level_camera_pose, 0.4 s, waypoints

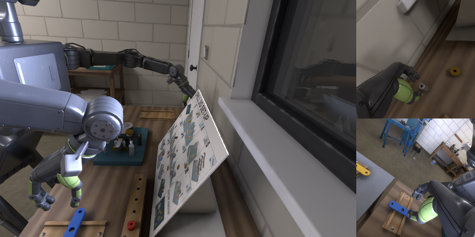R -231 353 301, -1 100 0, -100 -1 -5, 37, tips 15 21 125, 24 73 125, 7 73 125, -10 40 66, -21 39 59. L 89 407 957, 0 100 0, -89 0 45, 31, tips 15 -24 125, 24 -70 126, 6 -70 126, -10 -40 66, -21 -39 60. Base. Camera 478, 2 43 90, 100 -6 0
R442588325499600500400499495037t500500500i500500500m500500500r500500500l500500500 L522602489500600500411500545031t500500500i500500500m500500500r500500500l500500500 B500500500

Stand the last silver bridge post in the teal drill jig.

L522610489500600500411500545031m500499500
